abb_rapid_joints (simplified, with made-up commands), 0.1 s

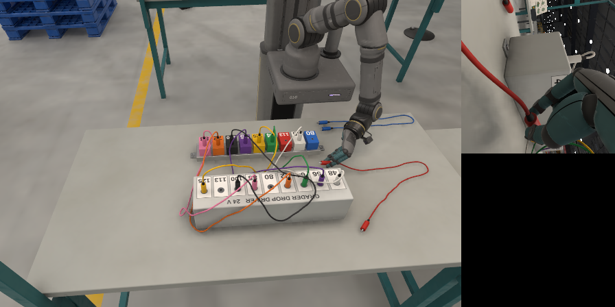R joints -22 47 5 117 79 -70 -55, 474 10 42, 12 -68 -72, 89 -24 37, 1, tips 6 29 104, 14 48 106, 5 38 53. Torso joints 583. Base. Camera 1086 -338 748, -69 4 -72, 7 100 -1
MoveAbsJ [-22.4,47.5,5.4,117.3,78.9,-69.5,-55.2], v10, fine, tool0;
g_MoveTo 1.4;
Set_thumb [5.7,29.0,103.9];
Set_index [14.4,48.1,105.8];
Set_middle [5.5,38.0,52.6];
Set_torso [582.7];
Set_base [0.0,0.0,0.0];

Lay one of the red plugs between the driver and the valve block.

MoveAbsJ [-22.4,47.6,5.4,117.3,78.8,-69.4,-55.1], v10, fine, tool0;
g_MoveTo 0.0;
Set_thumb [10.0,38.9,101.9];
Set_index [15.4,37.9,102.5];
Set_middle [5.5,37.5,53.3];
Set_base [0.0,0.1,0.0];
